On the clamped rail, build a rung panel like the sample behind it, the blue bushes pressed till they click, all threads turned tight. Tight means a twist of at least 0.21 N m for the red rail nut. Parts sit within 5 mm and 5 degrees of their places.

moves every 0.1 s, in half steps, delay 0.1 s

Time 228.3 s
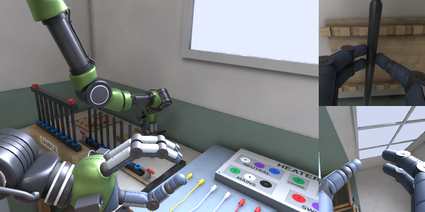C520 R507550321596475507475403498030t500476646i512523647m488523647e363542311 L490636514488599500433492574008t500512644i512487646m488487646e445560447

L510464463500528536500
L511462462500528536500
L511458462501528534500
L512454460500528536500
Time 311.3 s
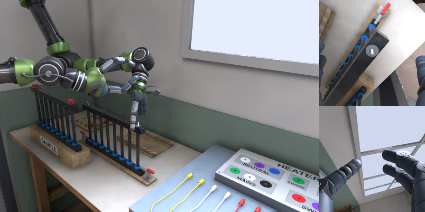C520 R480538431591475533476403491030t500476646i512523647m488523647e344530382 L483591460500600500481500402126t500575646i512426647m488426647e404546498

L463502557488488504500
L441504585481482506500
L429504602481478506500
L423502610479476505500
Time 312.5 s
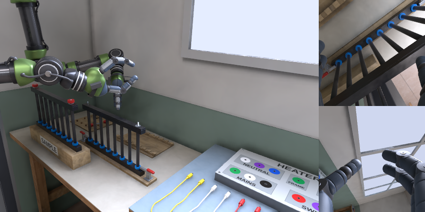C520 R480538431591475533476403491030t500476646i512523647m488523647e344530382 L455594509504597476519476405126t500575645i512426647m488426647e369554509

L480546620513478499500
L483550619514480500500
L483550619516482501500
L477550618518484503500
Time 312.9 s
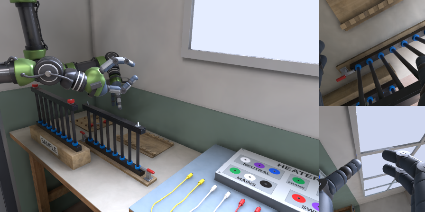C520 R480538431591475533476403491030t500476646i512523647m488523647e344530382 L451602530509598482533480408126t500575645i512426647m488426647e368554509

L471550616518486503500
L463550613517488504500
L457548611515488506500
L447548607517488507500
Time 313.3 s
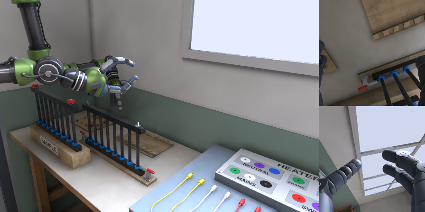C520 R480538431591475533476403491030t500476646i512523647m488523647e344530382 L446611552509599492541489410126t500575645i512426647m488426647e371554513

L441546605517488507500
L430544600514490507500
L425542597513490509500
L420542591511492508500
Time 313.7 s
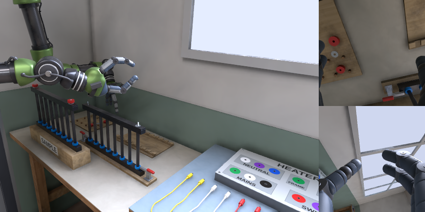C520 R480538431591475533476403491030t500476646i512523647m488523647e344530382 L435620571505600501548499412126t500575645i512426647m488426647e373553517

L415542584510492510500
L408540580510492510500
L403540574509494511500
L398540566508494510500
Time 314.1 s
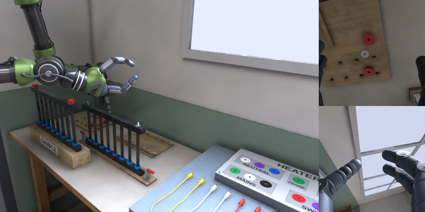C520 R480538431591475533476403491030t500476646i512523647m488523647e344530382 L420628587500600507553506415126t500575645i512426647m488426647e373553523

L400540557505496511500
L422548538504496508500
L452550523
L478538507
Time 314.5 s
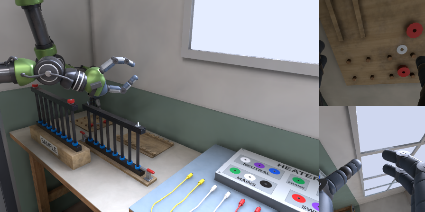C520 R480538431591475533476403491030t500476646i512523647m488523647e344530382 L403636598494599511555512417126t500575645i512426647m488426647e372552529

hold
hold
hold
hold
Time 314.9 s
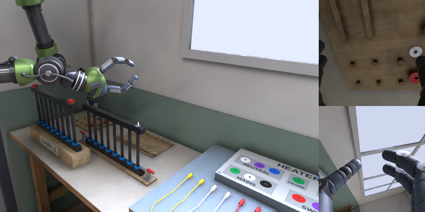C520 R480538432591475533476403491030t500476646i512523647m488523647e344530382 L400640600493599511555513418126t500575645i512426647m488426647e372551531

hold
hold
L501500498
hold
hold
L500498497
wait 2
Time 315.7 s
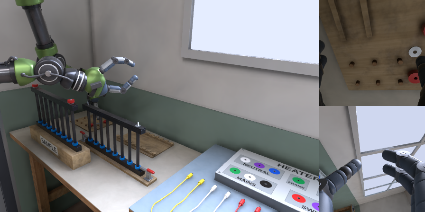C520 R480538431591475533476403491030t500476646i512523647m488523647e344530382 L400641599493599511555513418126t500575645i512426647m488426647e372551530

L498514499500500503500
L498530499
L498538499
L498534496
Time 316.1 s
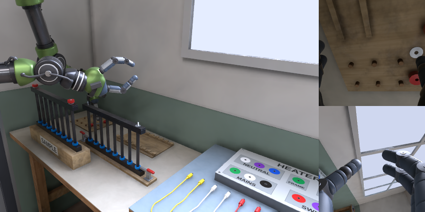C520 R480538431591475533476403491030t500476646i512523647m488523647e344530382 L400643599492599511555514418126t500575645i512426647m488426647e373551531

L498520499
hold
L498502499
hold
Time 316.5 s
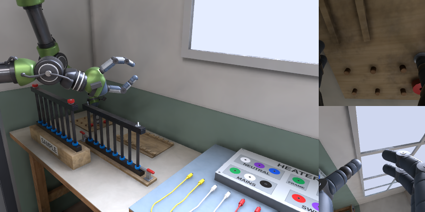C520 R480538432591475533476403491030t500476646i512523647m488523647e344530382 L400647599492599511555514417126t500575645i512426647m488426647e373550534

hold
hold
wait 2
L504502505
L505502513
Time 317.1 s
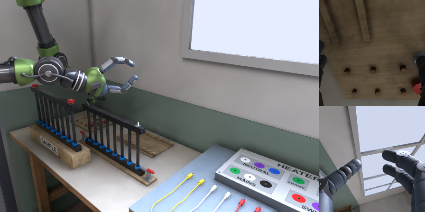C520 R480538431591475533476403491030t500476646i512523647m488523647e344530382 L400648599492599511555514418126t500575645i512426647m488426647e373550534

L507500517503500500500t500500501
L506500519
L505500513
Lt500497501
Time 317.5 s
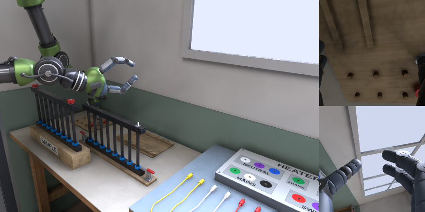C520 R480538431591475533476403491030t500476646i512523647m488523647e344530382 L401648602493599511555514417126t500577645i512426647m488426647e374549537

hold
Lt500497501
hold
L498498499t500498501
L498484499
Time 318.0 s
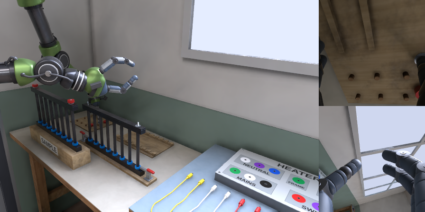C520 R480538431591475533476403491030t500476646i512523647m488523647e344530382 L401648603493599511555514418126t500576646i512426647m488426647e375549538

L500468500
L501456498t500499500
L500456497t500501499
L500468497
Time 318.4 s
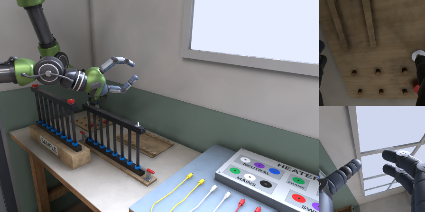C520 R480538432591475533476403492030t500476646i512523647m488523647e344530382 L401643603492599512555514418126t500574646i512426647m488426647e374550535

hold
hold
hold
hold
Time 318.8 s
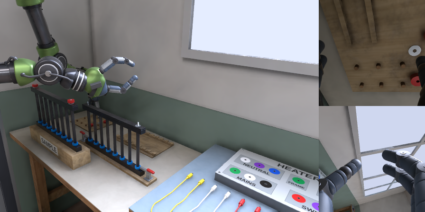C520 R480538431591475533476403491030t500476646i512523647m488523647e344530382 L401639603492599512555514418126t500575645i512426647m488426647e373550533

hold
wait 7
L502498494t500496500i500504500m500504500
L505500489498500499500t500488500i500512500m500512500
L507500486497500498500t500488500
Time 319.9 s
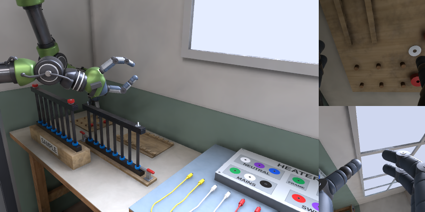C520 R480538431591475533476403491030t500476646i512523647m488523647e344530382 L401639603492599512555514418126t500574646i512427647m488427647e373550533

L509500487497500498500t500489499i500510499m500510499
L507500486497500498500t500489499i500510499m500510499
L507500486t500488500i500511500m500511500
L507500486497500498500t500487500i500512500m500512500
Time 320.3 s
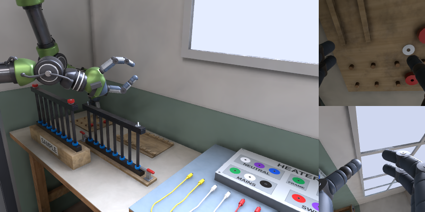C520 R480538431591475533476403491030t500476646i512523647m488523647e344530382 L403640600493599510555512417100t500559645i512442647m488442647e373551532

L509500487t500487496i500512498m500512498
L509500487497500498500t500488492i500512494m500512494
L509502487t500486485i500513488m500513488
L507502486497500498500t500488488i500512486m500513486
